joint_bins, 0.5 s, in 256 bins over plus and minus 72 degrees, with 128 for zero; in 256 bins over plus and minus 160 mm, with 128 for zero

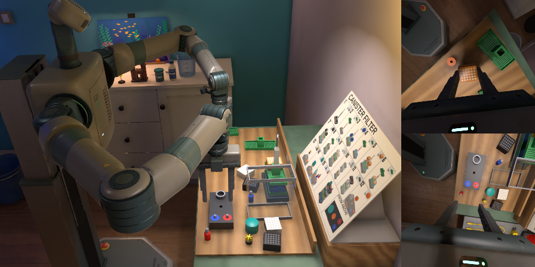R joints 98 56 -93 122 -85 90 -24, 505 -278 990, 0 0 -100, 100 1 0, 63. L joints 91 50 -106 118 83 -76 37, 524 252 864, 0 0 -100, 53 85 0, 52. Torso joints 696. Base. Camera 513 -1119 1720, -5 85 -52, 100 2 -5

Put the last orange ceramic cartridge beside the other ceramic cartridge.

129 128 128 128 129 128 128 126 133 103 133 126 136 124 127 98 125 128 128 128
